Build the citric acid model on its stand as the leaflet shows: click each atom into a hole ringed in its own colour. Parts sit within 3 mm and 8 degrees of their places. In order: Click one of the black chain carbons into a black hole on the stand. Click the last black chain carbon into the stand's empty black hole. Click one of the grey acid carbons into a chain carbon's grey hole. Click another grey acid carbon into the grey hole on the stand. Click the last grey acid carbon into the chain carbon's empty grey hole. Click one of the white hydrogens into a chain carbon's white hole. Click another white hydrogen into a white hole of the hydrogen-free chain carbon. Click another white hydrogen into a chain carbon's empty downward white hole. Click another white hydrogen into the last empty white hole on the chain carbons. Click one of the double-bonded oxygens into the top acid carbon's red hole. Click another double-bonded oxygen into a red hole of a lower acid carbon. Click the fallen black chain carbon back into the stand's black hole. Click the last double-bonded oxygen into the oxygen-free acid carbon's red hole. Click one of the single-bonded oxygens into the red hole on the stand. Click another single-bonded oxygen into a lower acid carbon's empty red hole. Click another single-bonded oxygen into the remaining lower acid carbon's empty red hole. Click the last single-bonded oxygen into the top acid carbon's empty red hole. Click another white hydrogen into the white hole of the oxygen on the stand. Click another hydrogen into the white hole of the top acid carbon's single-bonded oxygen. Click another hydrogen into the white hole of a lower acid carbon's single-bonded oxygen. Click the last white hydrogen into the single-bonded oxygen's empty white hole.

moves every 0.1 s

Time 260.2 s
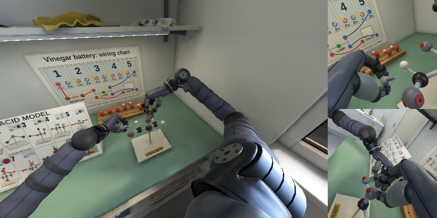C538 R485583348471593476408466479004t515537625i524556625m506556625r490540566l478539559e580585334 L449611348537586536517532407017t515469625i523438625m507435624r490458559l479459553e399595238 E458538

R499502499 L504536501482504476500
L510535499482504476500t501494499m500501500
L515534498482504476500
L520529498482503476500
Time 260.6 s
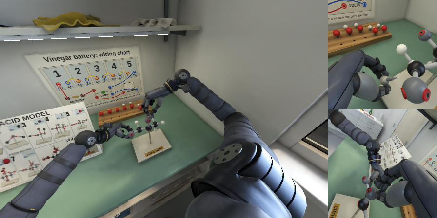C538 R485584348470593477409465479004t515537625i524556625m506556625r490540566l478539559e580586334 L455626347568572511517499401016t515468625i524438625m507436624r490458559l479459553e403598240 E458538

L524524498482504476500
R500500500 L523516499484504479500
L521511499486503482500
L515505499488502485500e515501511
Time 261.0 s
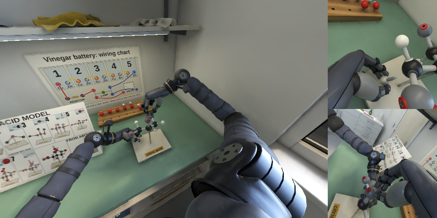C538 R485584348470593477409465479004t515537625i524556625m506556625r490540566l478539559e580586334 L465631346587549492507472404016t515468625i524438625m507436624r490458559l479459553e413602246 E458538

L510501499490501488500e507496509
L504494500494501493500e500493506
L501490500498500497500e495492504
L500492500500500499500
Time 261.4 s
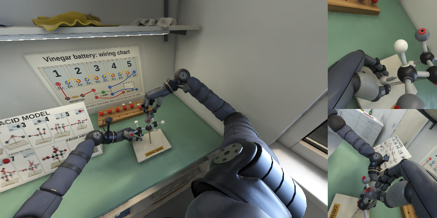C538 R485583348470593477409465479004t515537625i524556625m506556625r490540566l478539559e580586334 L467629346591540488503465406016t515468625i524438625m507436624r490458559l479459553e414599249 E458538

hold
hold
hold
R498506499 L500498500498500498500
R497511497 L499495499496500497500
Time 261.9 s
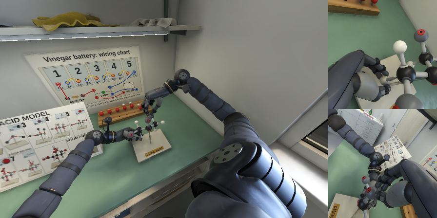C538 R484584348470593477409465479004t515537625i524556625m506556625r490540566l478539559e580586333 L467628346592538488503464407016t515468625i524438625m507436624r490458559l479459553e414599249 E458538

R497511497 L499494500
R498507498 L499495500
R499504499 L500495500
L500495500
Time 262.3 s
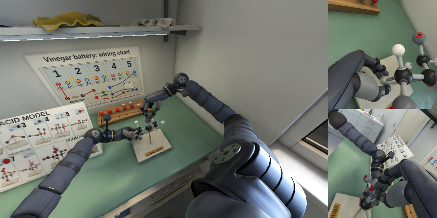C538 R483587347470593477409465479004t515537625i524556625m506556625r490540566l478539559e581588333 L467626346592537487502462408016t515468625i524438625m507436624r490458559l479459553e414598249 E458538

L500495500500500499500
L500496500
hold
Rm500500501
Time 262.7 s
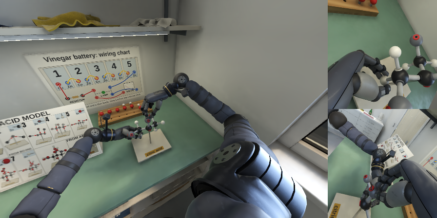C538 R483587347470592477409465479004t515537624i524556625m506556625r490540566l478539559e581588333 L467624346592536487502462408016t515468625i524438625m507436624r490458559l479459553e413598250 E458538

Rt499500499
hold
Rm500501501 Lt502493498i499506499m500501500
R500504499 L500498500500500501500t502489497i499508498m499503499r500499499
Rt500500501 L500495500t502487496i499509497m499504499r500499498l500500499
R500505499 L500494501t503486495i499510496m500504498
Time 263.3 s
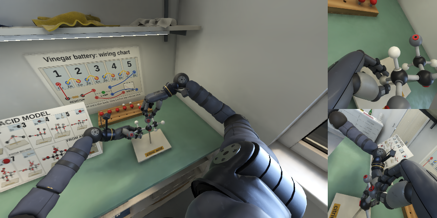C538 R483587347469592477409465479004t514537624i524556625m506556625r490540566l478539559e581588333 L467624346592537487502462408014t514467624i524439626m506437624r490458559l479459553e413597250 E458538

R499506499 L500494501500500501500t503484494i498511496m500506497r500499498l500499498
L499495501t504482493i498511496m500509496
Rt501500500m501501502 L499495501501500500500i498511496m500511496
Lt504480493i498513496m500512495
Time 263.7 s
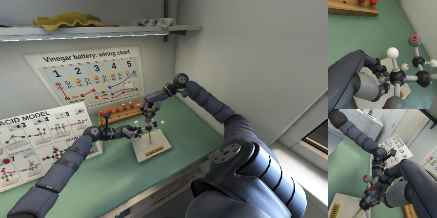C538 R483588347469592477409464479004t515537625i524556625m506556625r490540566l478539559e581588332 L467623346592538487503461408012t514465623i524440625m505435625r490457556l478458551e412597250 E458538

Lt505478491i497513495m500514494
Lt506474489i497515494m500516493
Rt500500499m500501502 L499496500t506472487m500517492
L499495500i497515493m500518492
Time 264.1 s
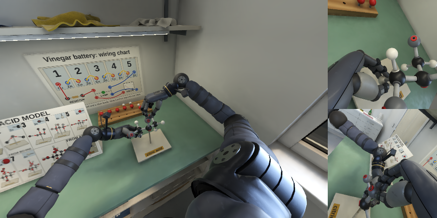C538 R483587347469592477409464479005t515537625i524556625m507556625r490540566l478539559e581588332 L467622346592538487503462408010t513464623i525443625m505435625r490457556l478458551e412597250 E458538

L499495500t507471486i496516493m500520491
Li496511495m501521490
Rm500501502 Lt505474488i497510496m502522489
Rt500500501
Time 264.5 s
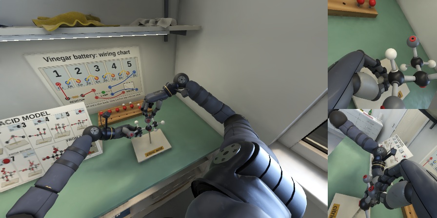C538 R483587347469592477409464479004t515537624i524556625m507556625r490540566l478539559e581588332 L467622346592538487503462408006t515461623i523446623m506434626r490457556l478458551e412596250 E458538

Rm499502502
R499504499 L500499499
R499503499 L501501499
hold
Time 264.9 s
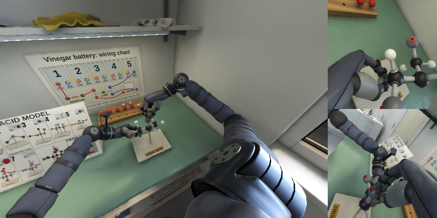C538 R483587347470592477409465479005t515537625i524556625m506556626r490540566l478539559e580588333 L467621346592538488503462407005t514462623i523448623m510435625r490457556l478458551e412596250 E458538

R500503500t500501499 L500502499t505476489i498506497m495520490
Rm501502501 Lt505479491i499504498m495519491r499500499
Rm501502501 Lt505481493m496518492
R499502500 Lt504484494i499504499m498515494
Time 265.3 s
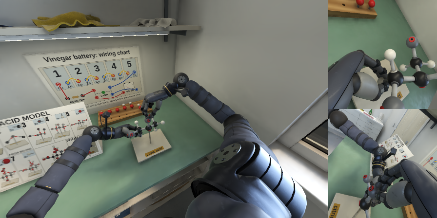C538 R483587347470592477409465479004t515538624i524556625m506556626r490540566l478539559e580588333 L467621346592538488503463407006t514462623i523447623m508434625r490457556l478458551e412597250 E458538

R501500500 Lt501494498i500501499m500505498r501500500
R502497500m500502501 Lt500500499i500499500m501499500
Lt500502500i500498500m501498500
Rm500500499 Lt500503500i500497500m500497500
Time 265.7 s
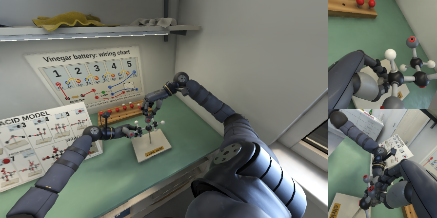C538 R484587347470593477409465479005t515538624i524556625m506558627r490540566l478539559e580587333 L467621346592538487503463407010t514464623i523446623m509432625r491457556l478458551e412597250 E458538

Rm500499499 Lt500504500i500496500m500497500
Lt500511501i500487502m499493500r499501502l500502504
Rm500499500 Li500484502m498495500r499502506l500501503
Li500485501m498499500r500501504l501502506
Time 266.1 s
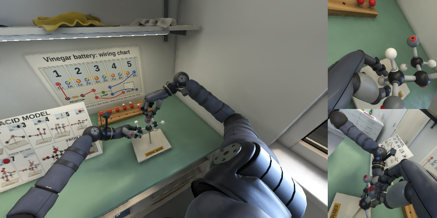C538 R484587347470593477409465479004t515538624i524556625m506557626r490540566l478539559e580587333 L467622346592538487503462407024t514471624i523437625m508427625r490458557l478459553e412597249 E458538

Li501495500m499504500r500503504l500500503
R500494502498501500500 L494497500i501501500m499505500r500502504l500500503
R498486505496502499500 L486494501l500500502
R485481510492504497500 L481494501501499500500
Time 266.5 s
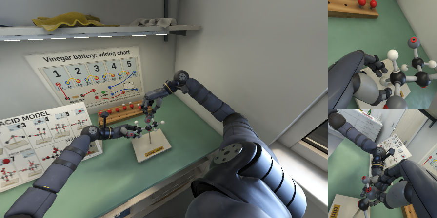C538 R484585348470592475408465481004t515538624i524556625m506556626r490540566l478539559e579586334 L465621346592538487503462407031t514476624i524429625m506430625r490461563l478460557e411596249 E458538

R469481515487507494500t500497501i500502500m500502500 L480497499501497500500t501500500r500499502
R453484519484510491500t500489501i500511500m500511500 L476499490503493501500l501500501
R442488520485511490500t500481500i500518500m500518499 L471500477505488502500e467510459
R437491520488513488500m500515500 L473495463505486502500l500501501
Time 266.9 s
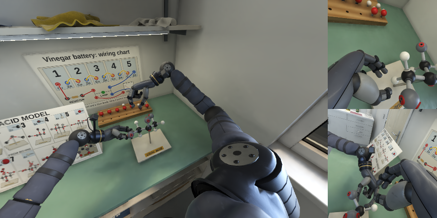C539 R465577355477588458403475500023t515528625i524566625m507566625r490540566l478539559e557584343 L454620342592540499514466407030t515476624i524430625m506431625r490460566l479460559e403598239 E458538

R436494519491514487500 L478487453506485501500l500501501
R437497520494515486500t500497500 L484482453506486501500
R437501521497517486500 L489481457505488501500
R437505522502519485500 L493484465504490500500
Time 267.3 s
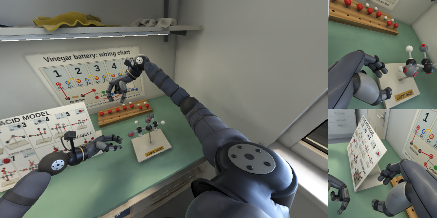C538 R438575364486587453403497523041t515519624i524574625m507574626r490540566l478539559e529574348 L446614324588541522534475410030t515476624i524430625m506431625r490460566l479461560e389599214 E458538

R437509521507521485500 L495486471503492500500
R440510520512522486500 L497490478502495500500
R444510519516523487500 L498493485502497500500
R453511518521522490500 L499496492
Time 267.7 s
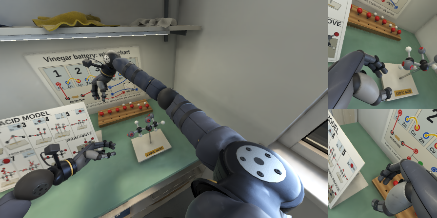C538 R413579373493595469416511553041t515519624i524574625m507574626r490540566l478539559e503560342 L444609314586541532543478412030t515476624i524430625m506431625r490460566l479461560e387598202 E458538

R461511517524520492500
R471512517527517495500 L500500501500500500500
R478513517530514498500 L501500501
R488517519531509502500e503513502
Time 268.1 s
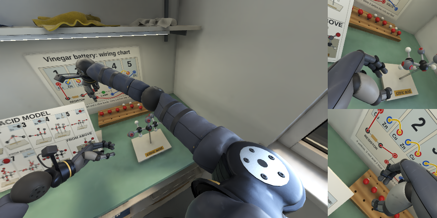C538 R400584382498600509433493574041t515519624i524574625m507575626r490540566l478539559e491557335 L444609314586540532543479412030t515476624i524430625m506431625r490460566l479461560e386598202 E458538

R498521522531504505500
R513527529529496506500
R525531533527488506500
R533535537520482504500
